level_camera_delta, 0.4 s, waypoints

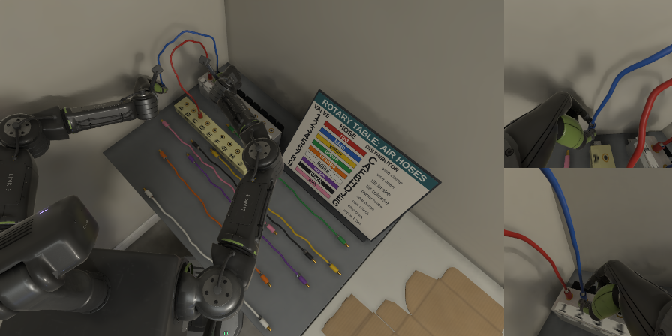R -107 909 772, -48 75 46, 70 2 71, 11, tips 16 29 124, 15 66 126, 7 44 67, -10 42 59, -22 40 54. L -296 872 701, 37 74 56, 83 0 -56, 2, tips 13 -34 124, 16 -57 125, 7 -45 63, -10 -43 56, -22 -42 50. Base. Camera 1034, 1 91 42, 100 -1 0

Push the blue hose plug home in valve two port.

R500499500500500500495t500504500i500494500m499500507r500499507l501499506 L500500500500500500498t502482494i503518492m500500501r500501500l501500500 B500500500
